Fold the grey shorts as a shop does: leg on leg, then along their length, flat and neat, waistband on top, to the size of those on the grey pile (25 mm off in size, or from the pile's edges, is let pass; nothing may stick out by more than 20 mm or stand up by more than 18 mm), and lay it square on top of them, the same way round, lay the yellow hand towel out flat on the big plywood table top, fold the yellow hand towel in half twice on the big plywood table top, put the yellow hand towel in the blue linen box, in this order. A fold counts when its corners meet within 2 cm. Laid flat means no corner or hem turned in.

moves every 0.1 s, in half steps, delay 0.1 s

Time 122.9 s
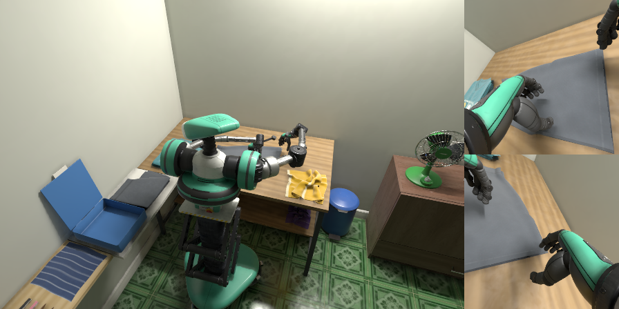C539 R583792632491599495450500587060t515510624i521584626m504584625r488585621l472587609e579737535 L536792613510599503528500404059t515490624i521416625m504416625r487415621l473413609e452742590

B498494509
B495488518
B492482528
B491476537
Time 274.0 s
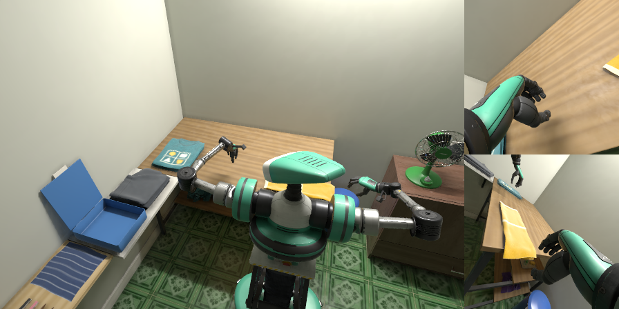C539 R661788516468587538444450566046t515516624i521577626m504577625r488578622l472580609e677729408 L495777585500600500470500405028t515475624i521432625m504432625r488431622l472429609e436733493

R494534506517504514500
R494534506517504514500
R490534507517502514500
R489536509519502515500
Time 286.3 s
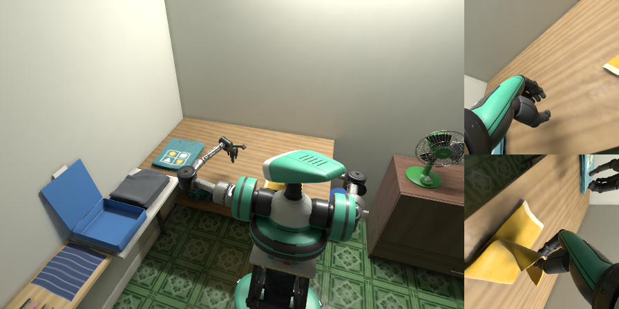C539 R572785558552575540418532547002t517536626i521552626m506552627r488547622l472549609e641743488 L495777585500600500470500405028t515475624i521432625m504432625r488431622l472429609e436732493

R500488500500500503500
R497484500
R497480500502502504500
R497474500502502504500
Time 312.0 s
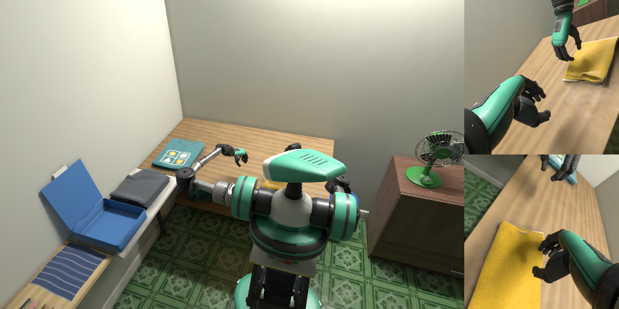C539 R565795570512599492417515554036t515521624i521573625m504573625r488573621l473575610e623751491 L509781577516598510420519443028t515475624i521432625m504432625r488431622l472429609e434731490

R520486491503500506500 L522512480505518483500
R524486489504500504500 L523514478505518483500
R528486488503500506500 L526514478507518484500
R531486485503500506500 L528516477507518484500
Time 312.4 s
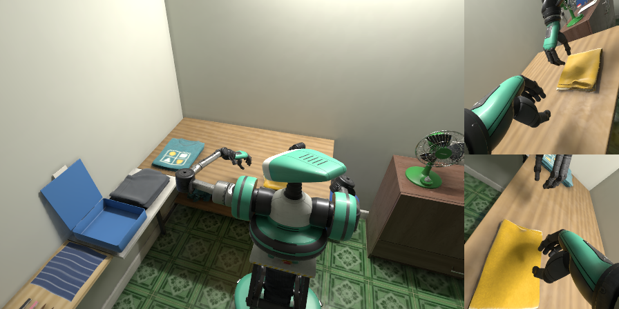C539 R569792568509599495417510554036t515521624i521573625m504573625r488573621l473575610e630752489 L515783572529595512416531456028t515475624i521432625m504432625r488431622l472429609e434732489

R534486485502500504500 L528518477507518481500
R535486484502500504500 L528520477507518481500
R538484483503498506500 L528520477507518484500
R541486481503498506500 L530520477507518484500
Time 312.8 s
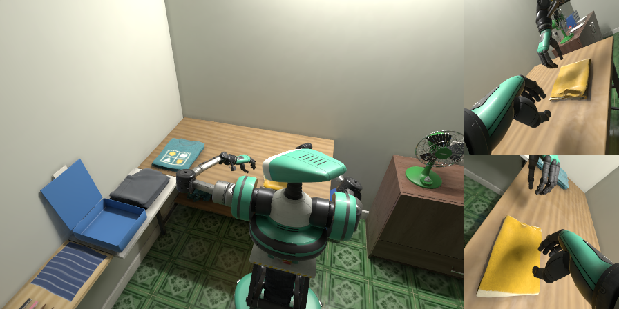C539 R577789565505600497416506554036t515521624i521573625m504573625r488573621l473575610e639754485 L521787567542590512415543469028t515475624i521432625m504432625r488431622l472429609e434733490

R542486482502500504500 L529520478507518484500
R541486483502500504500 L528520482507518484500
R534488485502500504500 L524516487505514486500e510522512
R527492489 L518512490504512490500e507530507
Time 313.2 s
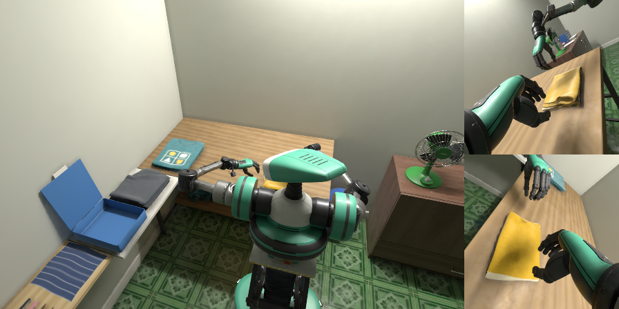C539 R585787562501600499416502554036t515521624i521573625m504573625r488573621l473575610e646755480 L528791564553584510418554482028t515475624i521432625m504432625r488431622l472429609e436736493

R522494491501500501500 L513512493503510491500e506532503
R522492491503500503500 L515512493504510490500e509534505
R531490488503502506500 L521518492502510486500e511548503
R541488486503504506500 L525522494502510480500e517564502
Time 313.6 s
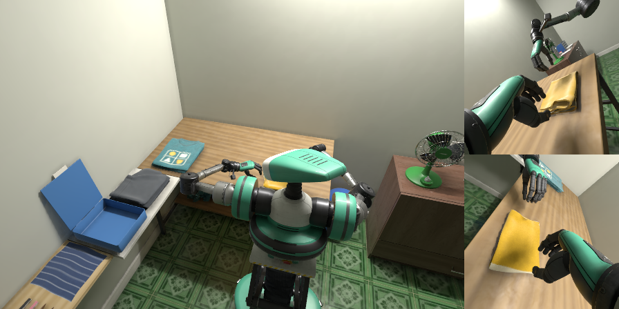C539 R590785560499600501416499554036t515521624i521573625m504573625r488573621l473575610e650755476 L532794562560580508421561489028t515475624i521432625m504432625r488431622l472429609e438744494

R548486485504504507500 L524524498502510477500e521568501
R546488483504504507500 L523524502502508477500e527568504
R541488486503504506500 L521520504501508482500
R534492488502504504500 L520518502501506484500
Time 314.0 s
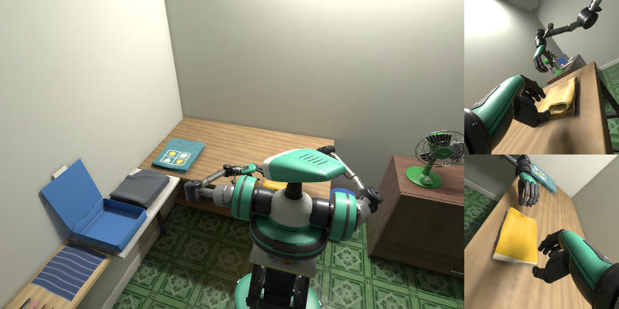C539 R600783557494600504418493557036t515521624i521573625m504573625r488573621l473575610e657756469 L537799562572569504431572495028t515475624i521432625m504432625r488431622l472429609e443758495

R525494491 L514512502501504487500
R517496494501502501500 L510510501500504492500e516528501
R508496497 Le510518498
hold
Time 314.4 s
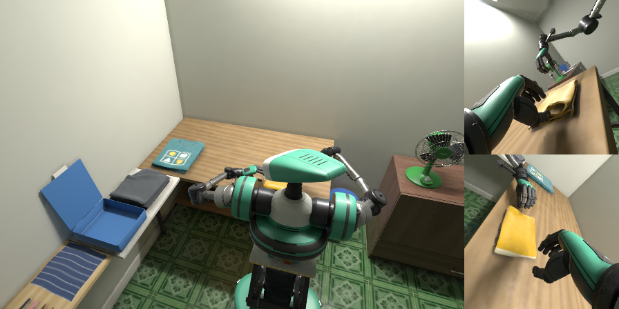C539 R604782556493600505419492558036t515521624i521573625m504573625r488573621l473575610e659756466 L539800563577564503436577497028t515475624i521432625m504432625r488431622l472429609e447764496

hold
hold
L503500500
L504500498
L508502497e504512496
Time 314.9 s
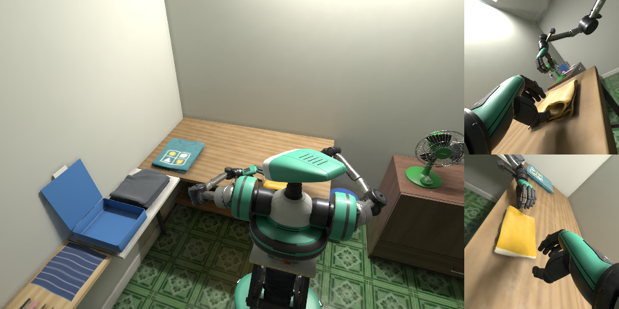C539 R604782556493600505419492558036t515521624i521573625m504573625r488573621l473575610e659756466 L540800563577564503436577497028t515475624i521432625m504432625r488431622l472429609e447764496

L513504495e507516496
L515504495e508516497
L518502498e510514498
L520502497e510516498
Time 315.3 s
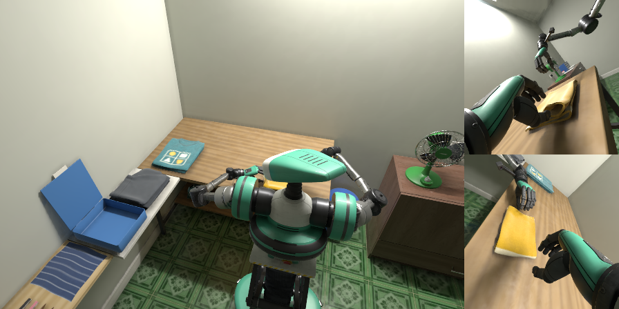C539 R604782556493600505419492558036t515521624i521573625m504573625r488573621l473575610e659756466 L542801562577564503436577497028t515475624i521432625m504432625r488431622l472429609e449767495

L520502497e510516498
L520502499e511514500
L518500501e513514501
L517498502e511514500
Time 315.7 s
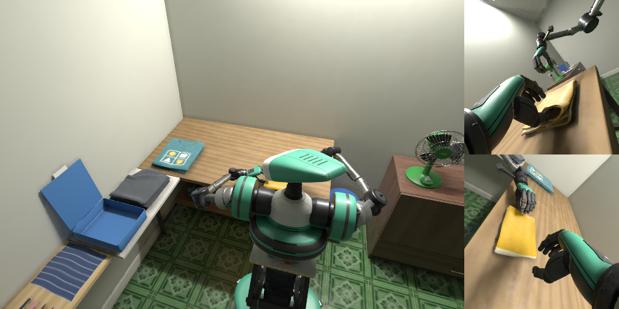C539 R604782556493600505419492558036t515521624i521573625m504573625r488573621l473575610e659756466 L546802562577564503436577497028t515475624i521432625m504432625r488431622l472429609e450770495

L514500500e510514498
L511500500e510512498
L507498501e507510498
hold
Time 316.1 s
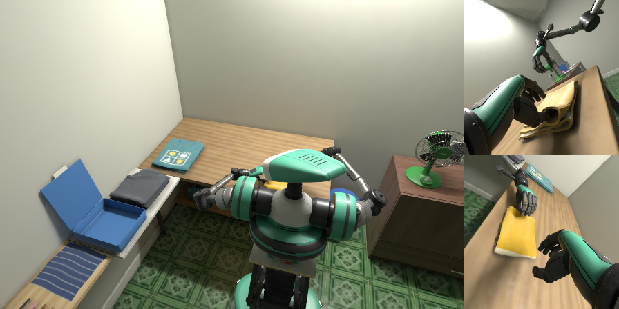C539 R604782556493600505419492558036t515521624i521573625m504573625r488573621l473575610e659756466 L550802562577564503436577497028t515475624i521432625m504432625r488431622l472429609e453773495

L500500500501500501500
L500500500
hold
hold
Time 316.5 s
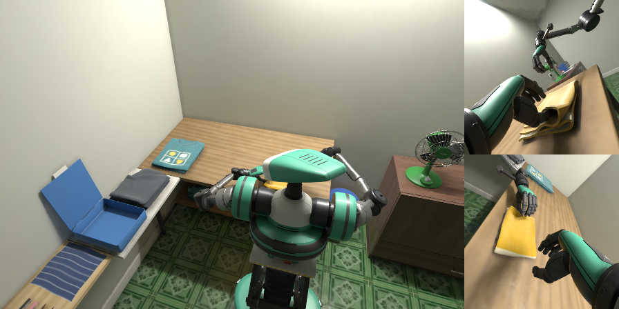C539 R604782556493600505419492558036t515521624i521573625m504573625r488573621l473575610e659756466 L550802562576565503435576498028t515475624i521432625m504432625r488431622l472429609e453773495

hold
hold
L500498500
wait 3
L501498499500500503500
L501498499500500506500e500500500
L504500498500500511500e501498501
L506500500499500516500
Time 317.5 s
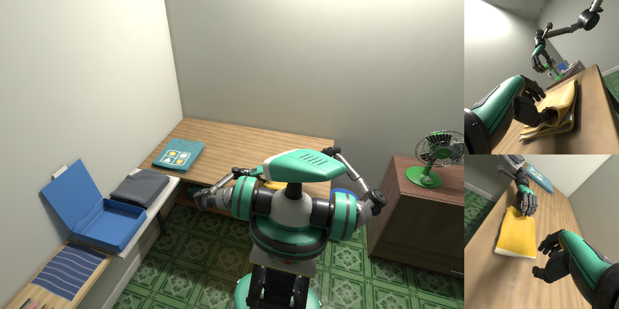C539 R604782556493600505419492558036t515521624i521573625m504573625r488573621l473575610e659756466 L550802562574567503433574497028t515475624i521432625m504432625r488431622l472429609e453773495

L506500500499500521500
L506500500499500524500
L506500500499500524500
L506500500499500524500
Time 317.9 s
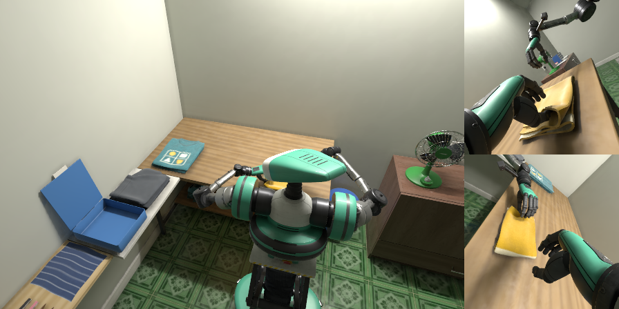C539 R604782556493600505419492558036t515521624i521573625m504573625r488573621l473575610e659756466 L551802562565576503424565497028t515475624i521432625m504432625r488431622l472429609e452769497

L507500498501500523500
L506500500501500520500
L504500501500500514500
L501500501499500510500
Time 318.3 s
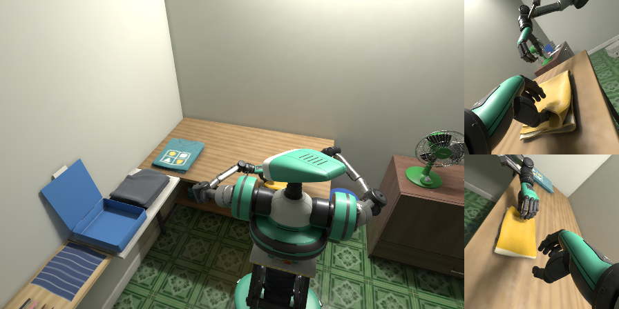C539 R604782556493600505419492558036t515521624i521573625m504573625r488573621l473575610e659756466 L552803562550587502413550497028t515475624i521432625m504432625r488431622l472429609e452763501

hold
hold
hold
L499500499t500495500i500504500m500505500r500505500l500505500
L496500499
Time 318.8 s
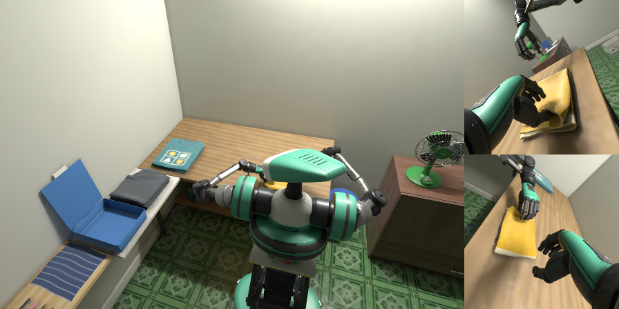C539 R604782556493600505419492558036t515521624i521573625m504573625r488573621l473575610e659756466 L552803562547588502412547497028t515475624i521432625m504432625r488431622l472430609e452763502

L496502499i500504500m500505500r500505500l501506500
L496502499t500496500i500504500m500505500r500506500l501506500
L496502499t500496500i500504500m500505500r500505500l500506500
L494502500t500496500i500504500m500505500r500506500l500505500
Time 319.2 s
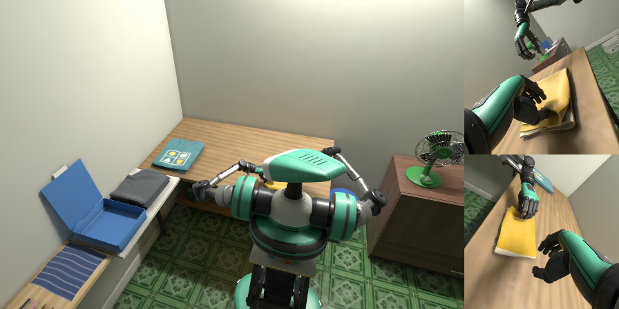C539 R604782556493600505419492558036t515521624i521573625m504573625r488573621l473575610e659756466 L551804562547588502412547496016t515469624i521438625m504439625r488439622l473438609e451763501

L494502500t500496500i500504500m500505500r500506500l500506500
L496502499t500496500i500504500m500505500r500506500l500506500
L496502499t500496500i500504500m500505500r500506500l500506500
L496502499t500495500i500505500m500505500r500506500l500506500
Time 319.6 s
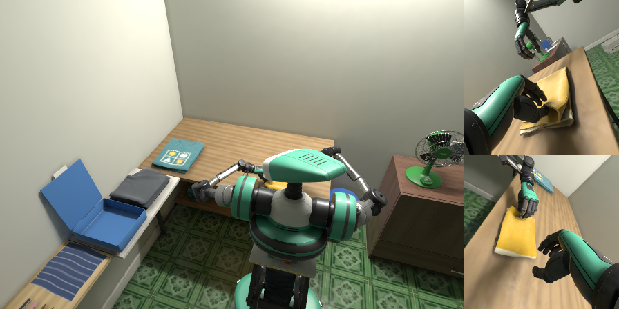C539 R604782556493600505419492558036t515521624i521573625m504573625r488573621l473575610e659756466 L550804562547588502412547496005t515464624i521442625m504445625r488446622l472445610e451763501

Lt500495500i500505500m500505500r500506500l500505500
Lt500494500i500505500m500506500
Lt500492499i500506499m500506499
Lt500496499i500507499
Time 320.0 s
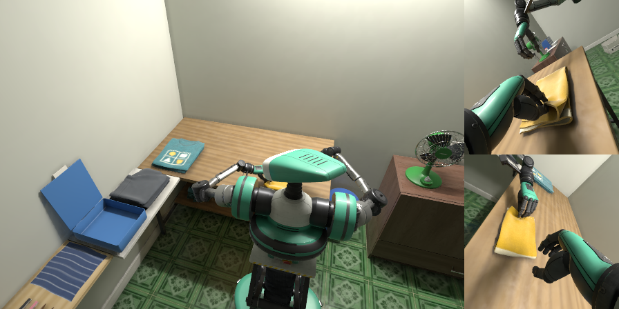C539 R604782556493600505419492558036t515521624i521573625m504573625r488573621l473575610e659756466 L549805562547588502412547497001t515464626i521446626m504448627r487452622l472450610e451763501

Lt500489496i499505498
Lt502475490i499512495m501509495
Lt504463483i498517492m502512493
Lt504460480i498520491m502513493
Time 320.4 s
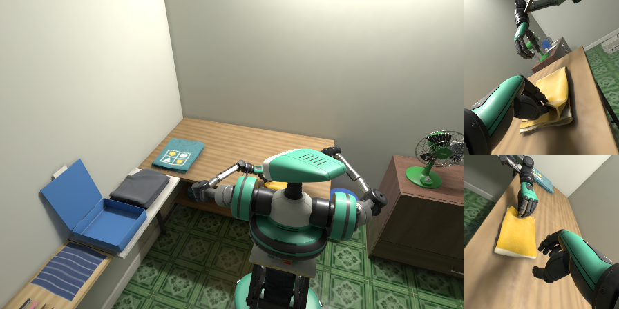C539 R604782556493600505419492558036t515521624i521573625m504573625r488573621l473575610e659756466 L549805562547588502412547497000t516462625i522448626m503450627r488453622l472451610e451763501

hold
hold
Li498521490
Lt504462480
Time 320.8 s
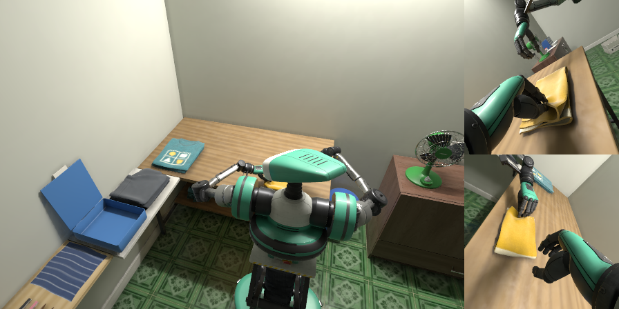C539 R604782556493600505419492558036t515521624i521573625m504573625r488573621l473575610e659756466 L549805562547588502412547497000t516460625i521447626m504453625r488453622l472451610e451763501

hold
L497496500501500499500
L497494500501500496500
L496492502500500492500
L496492502501500487500
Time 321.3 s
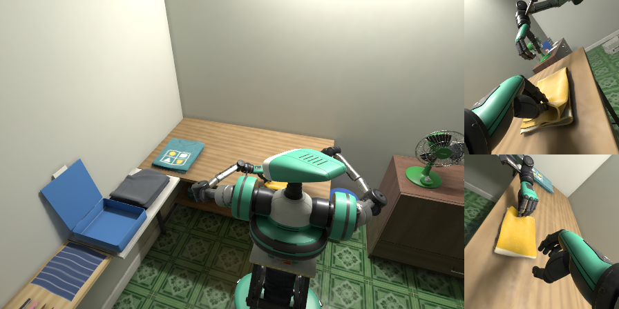C539 R604782556493600505419492558036t515521624i521573625m504573625r488573621l473575610e659756466 L549804562550587502414550497000t516460625i522447626m504454625r488453622l472451610e450763500

L493490502501500484500
L492490503500500483500
L490488505500500483500
L490490502501500484500
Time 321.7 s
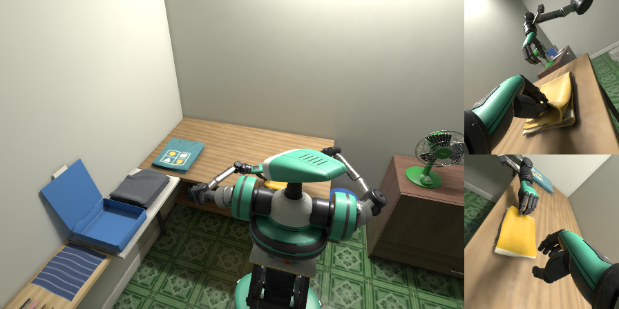C539 R604782556493600505419492558036t515521624i521573625m504573625r488573621l473575610e659756466 L547801563560580502420560497000t516459625i522447626m504454625r488453622l472451610e450766498

L489492503501500484500
L489492506500500486500
L487492505500500486500
L487494505501500487500
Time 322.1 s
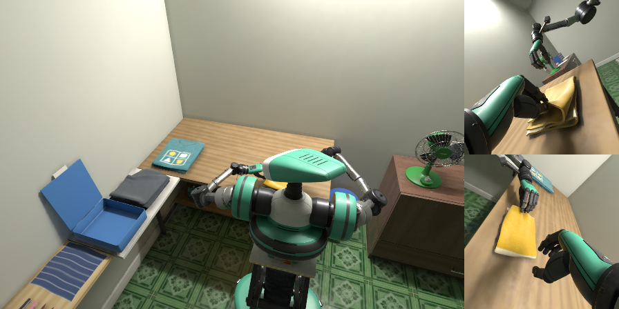C539 R604782556493600505419492558036t515521624i521573625m504573625r488573621l473575610e659756466 L545799564568573503427568497000t516459625i522446626m504454625r488453622l472451610e450769495

L489494503501500490500
L490494505500500492500
L492496503500500492500
Le508516494
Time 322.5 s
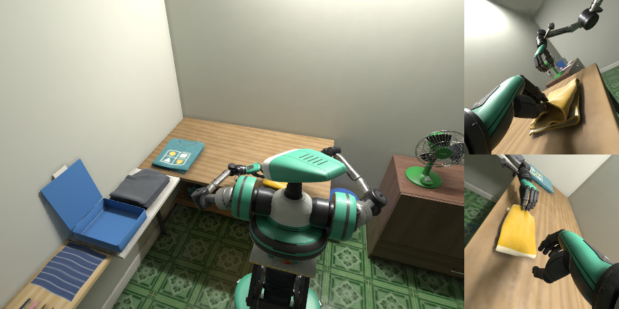C539 R604782556493600505419492558036t515521624i521573625m504573625r488573621l473575610e659756466 L543798564574568503432574498000t516459625i522446627m504454625r488453622l472451610e451770494

hold
L500500500
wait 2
L497500500
L496500502
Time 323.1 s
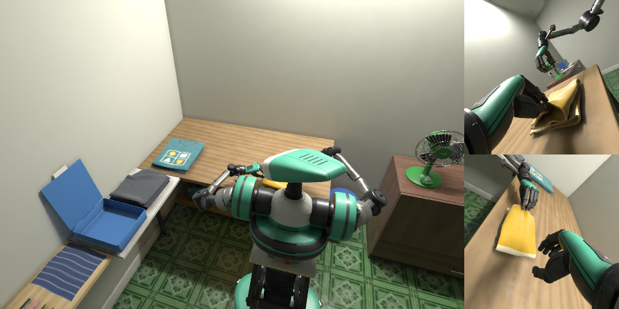C539 R604782556493600505419492558036t515521624i521573625m504573625r488573621l473575610e659756466 L543798565574567503433574498000t516459625i522446627m504454625r488453622l472451610e452772493

L494498503
L493498504e504508498
L492500503e507512496
L492502503500502497500e507512496
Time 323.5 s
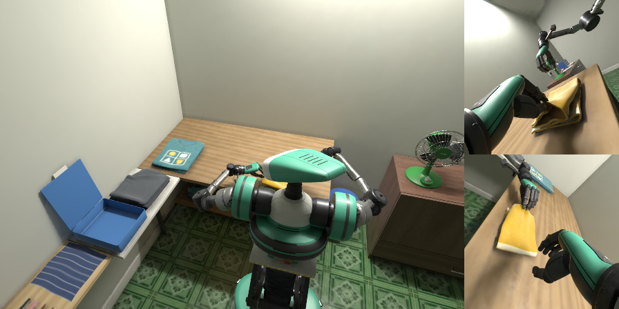C539 R604782556493600505419492558036t515521624i521573625m504573625r488573621l473575610e659756466 L542798565574567503433574497000t516459625i522446627m504454625r488453622l472451610e452773493

L494502503
L496506502500500497500
L496510502500500497500
L497512500500500497500
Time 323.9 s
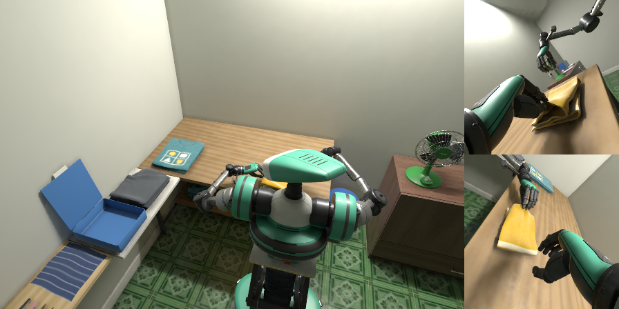C539 R604782556493600505419492558036t515521624i521573625m504573625r488573621l473575610e659756466 L540799566575566503434575498000t516459625i522446627m504454625r488453622l472451610e453775493

L497512500500500497500
L497512500500500497500
L500510500
L500508500
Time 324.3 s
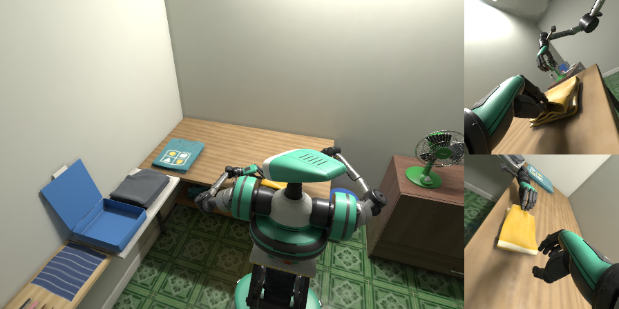C539 R604782556493600505419492558036t515521624i521573625m504573625r488573621l473575610e659756466 L540802566577564503436577498000t516459625i522446627m504454625r488453622l472451610e455776492

L500506500
L500504500
hold
hold
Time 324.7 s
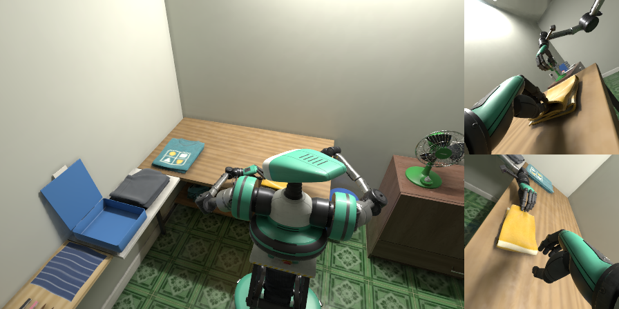C539 R604782556493600505419492558036t515521624i521573625m504573625r488573621l473575610e659756466 L540803566577564503436577498000t516459625i522446627m504454625r488453622l472451610e455777492

hold
Lt503468483i497520491m501507495r500498500l500499500
L499498499t501485493i499507496m500496499r500493500l499491501
Lt499507499i499490500m500487501r500483500l499485500
L500498500t498515500i498487499m500479502r500486500l499483500
Lt498519501i498487499m501482501r500492499l501490499
Lt499512501i499493499r500493500l501493499
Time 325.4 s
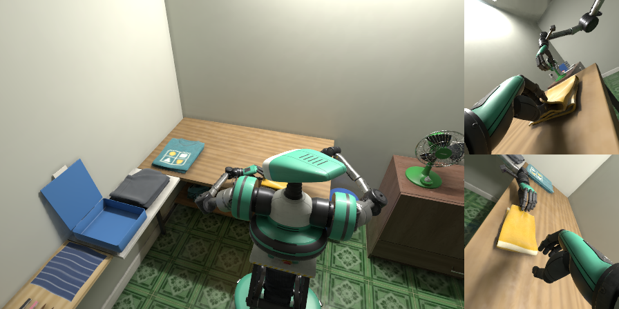C539 R604782556493600505419492558036t515521624i521573625m504573625r488573621l473575610e659756466 L540803566577564503436577498015t516467624i522436626m503438626r488438622l471435610e455777492

Lt500504500i499498500m501497500r500495500
Li500501500
Lt500499500m500501500
L500498500i500501500
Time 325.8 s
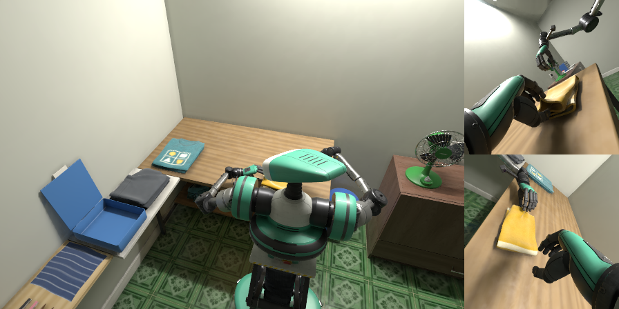C539 R604782556493600505419492558036t515521624i521573625m504573625r488573621l473575610e659756466 L540803566577564503436577498026t515474625i521432625m504433626r487432622l472430609e455777492

hold
L500496500
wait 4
L497500500
L493498499
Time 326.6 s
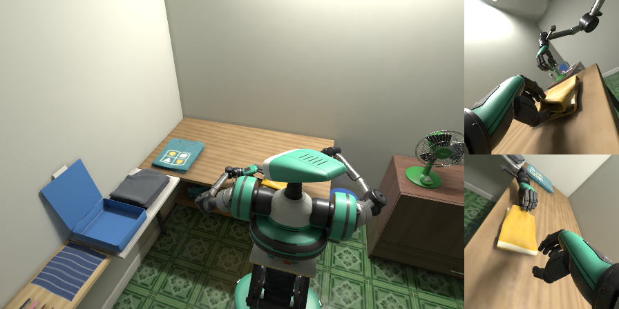C539 R604782556493600505419492558036t515521624i521573625m504573625r488573621l473575610e659756466 L540802566577564503436577498026t515474625i521432625m504433625r487432622l472430609e455777493

L486498498
L482498499
L476496499
L472494498e491500489
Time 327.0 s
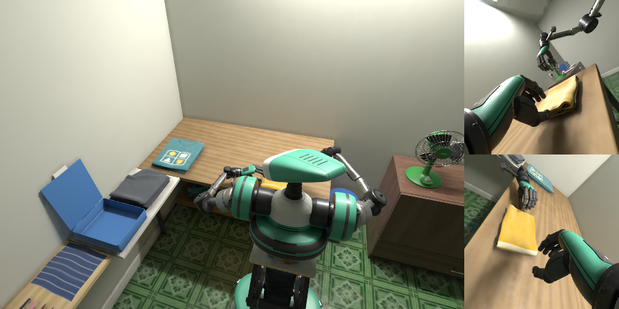C539 R604782556493600505419492558036t515521624i521573625m504573625r488573621l473575610e659756466 L536802566577564503436577498026t515474625i521432625m504433625r487432622l472430609e453776492

L470492499500498506500e488498486
L472490498499496510500
L472484498500494511500
L472480498499494510500
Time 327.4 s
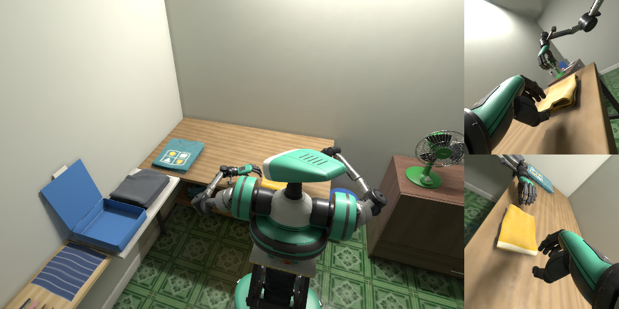C539 R604782556493600505419492558036t515521624i521573625m504573625r488573621l473575610e659756466 L530800566573568505432573496026t515474625i521432625m504433625r487432622l472430609e449773489

L474480498499494510500
L479482499499496510500
L484486499500496508500
L489486500
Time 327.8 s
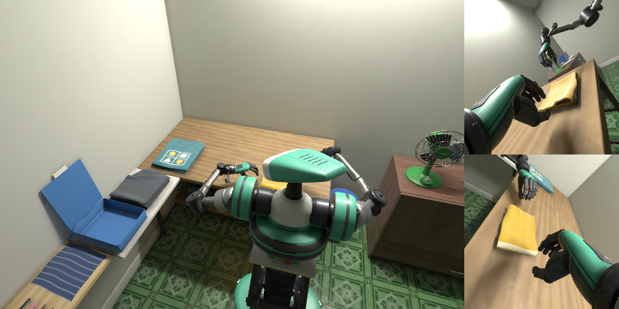C539 R604782556493600505419492558036t515521624i521573625m504573625r488573621l473575610e659756466 L525796565568573507427568493026t515474625i521432625m504433625r487432622l472430609e444768487

L493492499500498503500
hold
L500498500
hold
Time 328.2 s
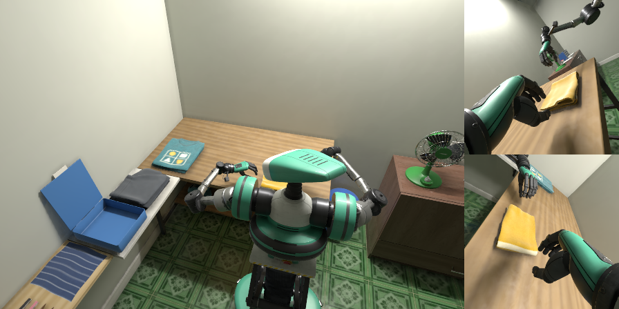C539 R604782556493600505419492558036t515521624i521573625m504573625r488573621l473575610e659756466 L524795565566574508426567492026t515474625i521432625m504433625r487432622l472430609e443767486

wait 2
Re496488493 L496492499500498503500e501484499
L492484500499496507500e494474497
L486474500497494511500e483462498
L484476499496494513500e474460498
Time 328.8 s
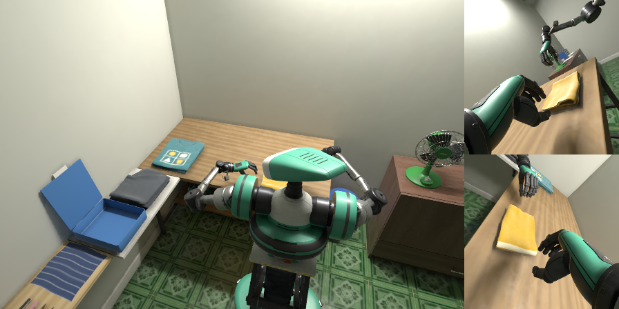C539 R604781556493600505419492558036t515521624i521573625m504573625r488573621l473575610e658754466 L523793565564577508424564490026t515474625i521432625m504433625r487432622l472430609e441762486

R501498501 L480460503498492517500
L476454505496488521500
L476452502495488523500
L477454501495488523500
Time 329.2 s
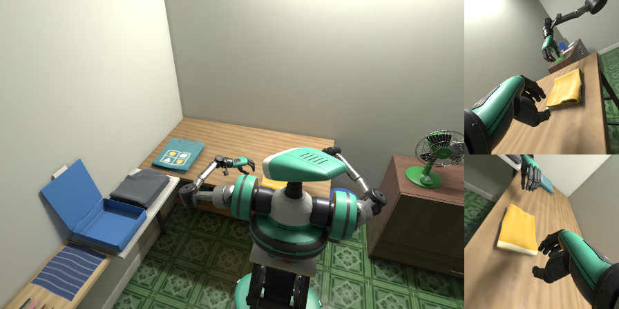C539 R604782556493600505419492558036t515521624i521573625m504573625r488573621l473575610e658755466 L518785566552585510417553482026t515474625i521432625m504433625r487432622l472430609e435748485

L477458501495488523500e482418499
L480460501496488521500e486424498
L487464499495486517500
L489468497493482513500
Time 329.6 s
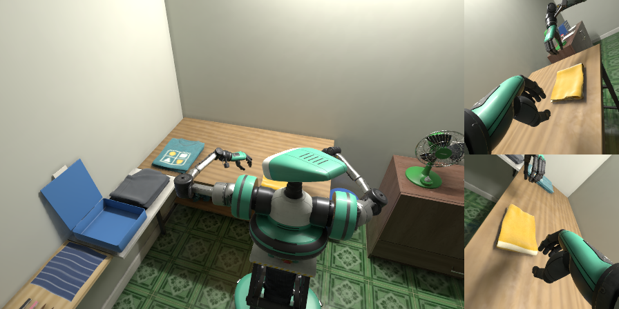C539 R604782556493600505419492558036t515521624i521573625m504573625r488573621l473575610e658755466 L512777566537592511412539473026t515474625i521432625m504433625r487432622l472430609e432734484

L480468501495476509500
L479468502495476509500
L482470499495476509500
L484470499495476509500
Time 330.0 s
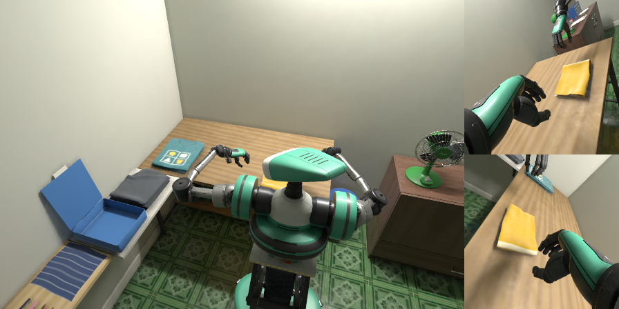C539 R604782556493600505419492558036t515521624i521573625m504573625r488573621l473575610e658755466 L508771566529595512415531457026t515474625i521432625m504433625r487432622l472430609e431741480

L484470502495476509500
L486472500493476510500
L486474498493476510500
L484474499495478509500
